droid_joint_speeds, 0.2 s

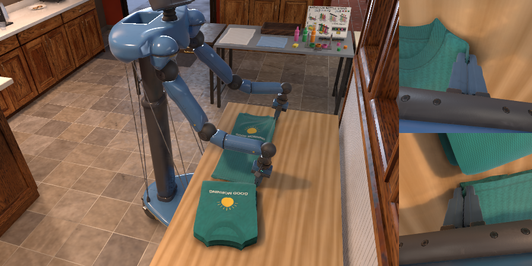R joints 9 28 65 -2 -103 -98, 557 -297 827, -17 0 -99, -98 2 17, 6. L joints 13 34 54 -2 -99 -104, 578 339 826, -18 0 -98, 98 -1 -18, 5. Torso joints 705. Base. Camera 686 -1541 2034, -27 77 -58, 95 30 -4

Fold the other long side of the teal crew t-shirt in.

[0.00, 0.00, 0.00, 0.00, 0.00, 0.00, 0.82, 0.00, 0.00, 0.00, 0.00, 0.00, 0.00, 0.82, 0.000, 0.000, 0.000, 0.00]
